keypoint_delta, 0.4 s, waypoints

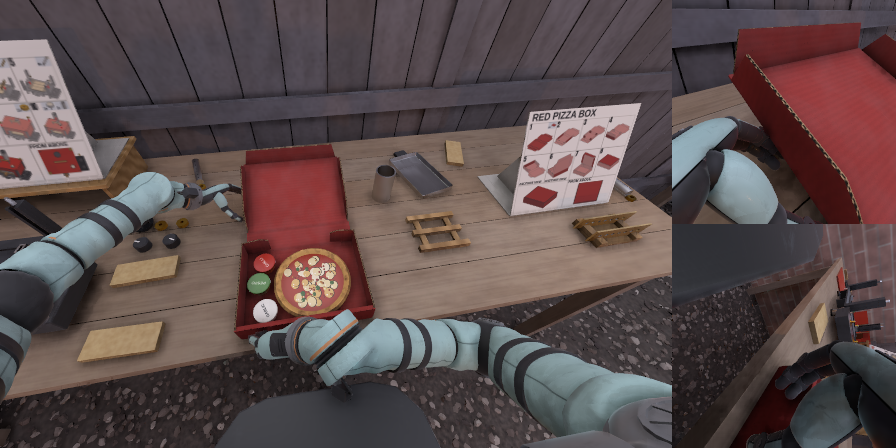R -98 512 137, -8 88 46, -99 0 -17, 45, tips 13 11 104, 18 68 105, 3 68 105. L -239 502 461, 69 71 -15, -17 -4 -98, 60, tips 13 -3 104, 18 -76 105, 3 -75 105. Base. Head -8 44. Camera 552, 1 77 63, 100 -2 0

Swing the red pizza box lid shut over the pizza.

R501500501494500500503500501t500500500i500500500m500500500 L500498499499499495501500504t500500500i500501499m500500500
